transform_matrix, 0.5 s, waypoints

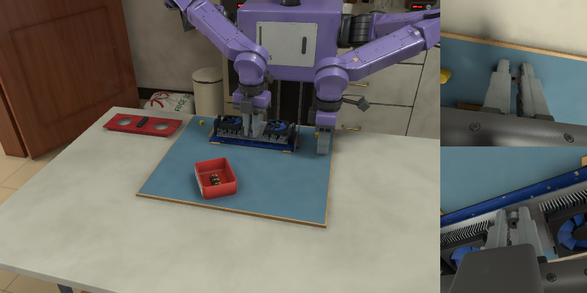R 468 -37 50, 0 0 -100, -16 -99 0, 14. L 474 164 27, 0 0 -100, 100 0 0, 14. Base. Camera 1385 177 610, -79 -27 -54, -29 95 -5
right matrix: 0.988 -0.157 -0.001 0.468 -0.157 -0.988 0.003 -0.037 -0.001 -0.003 -1.000 0.050; gripper: 0.014
left matrix: 0.000 1.000 0.001 0.474 1.000 0.000 -0.002 0.164 -0.002 0.001 -1.000 0.027; gripper: 0.014
base: 0.000 0.000 0.000

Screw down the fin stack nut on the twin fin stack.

right matrix: 0.451 -0.893 0.000 0.468 -0.893 -0.451 0.001 -0.038 -0.001 0.000 -1.000 0.050; gripper: 0.000
left matrix: 0.000 1.000 0.002 0.473 1.000 0.000 -0.003 0.164 -0.003 0.002 -1.000 0.027; gripper: 0.000
